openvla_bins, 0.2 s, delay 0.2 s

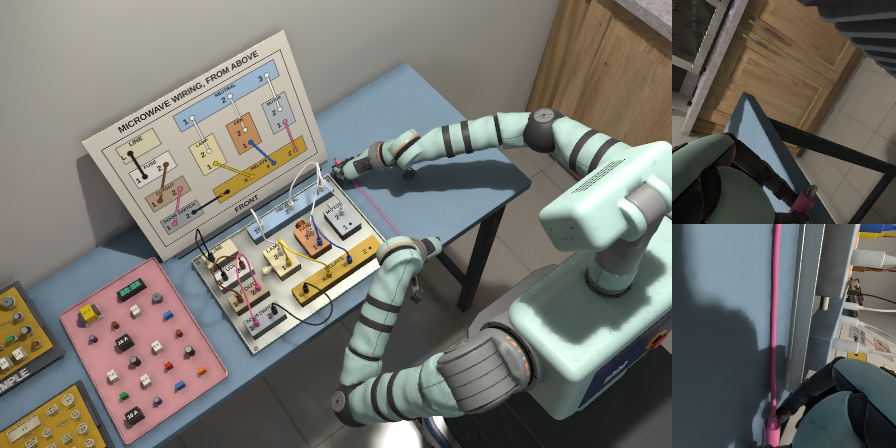R 15 -142 1530, -40 -23 88, -81 54 -23, 12, tips 13 22 104, 13 57 106, 6 36 62. L 191 73 1395, -9 27 96, -81 54 -23, 2, tips 13 -28 105, 13 -48 106, 5 -37 56. Base. Camera 1289, -6 -47 -88

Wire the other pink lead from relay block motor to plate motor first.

128 128 128 128 128 128 2 128 130 128 129 125 128 128 128 128 128 128 128 128 128 128 0 128 128 128 128 128 128 128 128 128 128 128 128
